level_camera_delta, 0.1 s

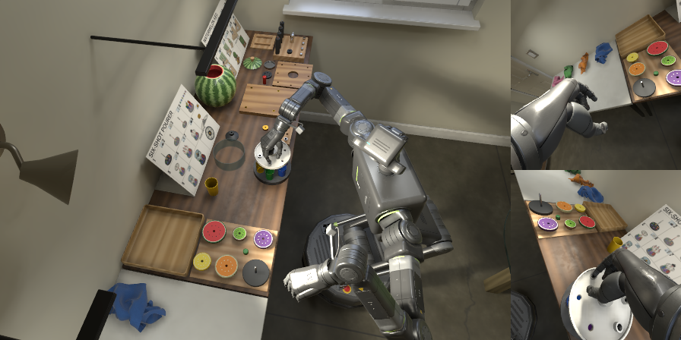R 44 1160 830, 11 98 -18, -87 1 -49, 12, tips 15 28 125, 15 67 126, 7 43 74, -10 41 66, -21 39 60. L 101 994 261, 0 100 0, 99 0 12, 33, tips 15 -13 125, 15 -80 126, 6 -43 74, -10 -41 66, -22 -39 59. Base. Camera 1314, -2 83 55, 100 3 0

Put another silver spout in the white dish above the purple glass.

R500494502500500500503t500496500i501503499m500500499r500500500l500500500 L500500500500500500501t500500500i500501500m500500500r500500499l500500500 B500500500
